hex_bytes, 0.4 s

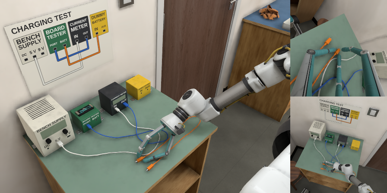R -22 776 582, -69 53 -50, -72 -43 55, 22, tips 0 -18 199, 16 9 200, -13 10 199. Camera 1593, -1 64 77, 100 1 0

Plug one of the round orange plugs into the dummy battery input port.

78E7F8753800800800D688007EE7FA8008008007E87F97FF
